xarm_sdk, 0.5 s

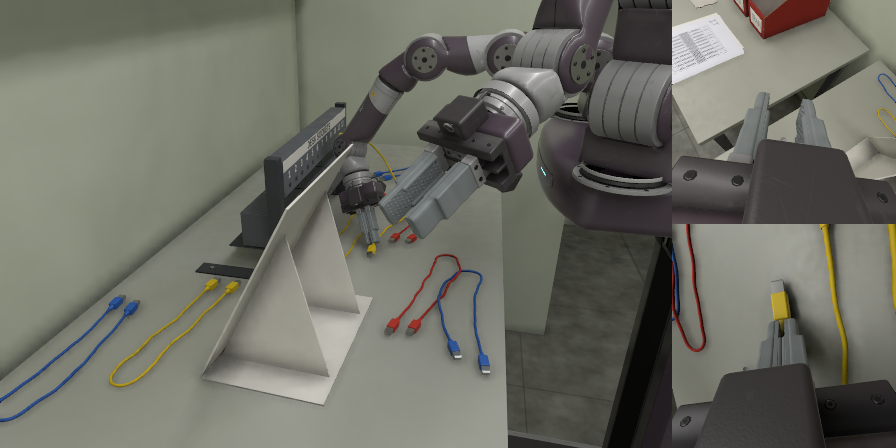R 474 -98 24, -36 51 -78, 90 -4 -43, 3. L 320 526 364, 55 64 -53, 76 -65 -1, 29. Base. Camera 263 987 563, 24 -88 -41, -97 -26 -1
right.set_servo_cartesian([473.9, -97.8, 24.2, -151.0, -26.4, 73.8])
right.set_gripper_position(31)
left.set_servo_cartesian([319.7, 525.9, 363.8, -179.1, -57.9, 48.4])
left.set_gripper_position(260)
base.move(0.0, 0.0, 0.0)

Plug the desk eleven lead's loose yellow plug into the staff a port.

right.set_servo_cartesian([474.2, -98.3, 24.2, -151.0, -26.4, 73.8])
right.set_gripper_position(167)
left.set_servo_cartesian([319.8, 525.8, 363.8, -179.1, -57.9, 48.4])
